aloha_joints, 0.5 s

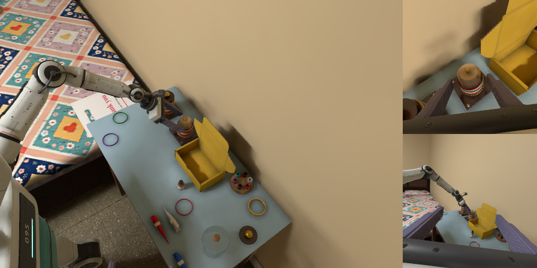R joints 24 26 25 128 -75 88 -20, 394 -165 1126, 36 93 -7, 93 -36 0, 128. L joints -61 131 21 74 -22 15 -39, 667 439 852, 67 -15 -73, -23 -97 -1, 83. Torso joints 291. Base. Camera 438 -319 1871, 24 53 -81, 94 -32 7
[-1.059, 2.288, 0.369, 1.297, -0.380, 0.262, -0.687, 0.65, 0.415, 0.458, 0.441, 2.242, -1.317, 1.527, -0.356, 1.00, 0.291, 0.000, 0.000, 0.000]

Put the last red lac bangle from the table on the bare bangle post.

[-0.628, 2.203, -0.100, 1.898, -0.439, -0.187, -0.619, 0.65, 0.416, 0.458, 0.440, 2.243, -1.318, 1.527, -0.354, 1.00, 0.291, 0.000, 0.000, 0.000]
